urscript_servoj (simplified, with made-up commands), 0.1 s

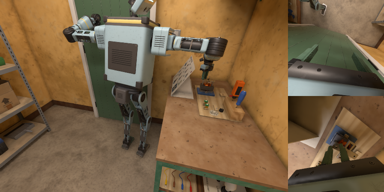R joints 91 107 -97 116 -96 71 -47, 253 -561 149, 3 -1 -100, 84 -54 3, 22. L joints 106 113 -66 127 -74 113 -148, 191 515 368, 1 0 -100, -26 96 0, 110. Torso joints 500. Base. Camera -931 -560 602, 77 37 -52, 45 -90 1
right: servoj([1.5846, 1.8626, -1.6974, 2.0229, -1.6720, 1.2368, -0.8234])
right: rq_move(204)
left: servoj([1.8472, 1.9732, -1.1447, 2.2163, -1.2881, 1.9644, -2.5814])
left: rq_move(0)
set_torso([0.500])
set_base([0.000, 0.000, 0.0000])

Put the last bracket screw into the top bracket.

right: servoj([1.5864, 1.9151, -1.6644, 2.0402, -1.6483, 1.2665, -0.9071])
right: rq_move(195)
left: servoj([1.8478, 1.9748, -1.1445, 2.2174, -1.2875, 1.9645, -2.5817])
set_base([0.000, 0.000, -0.0001])
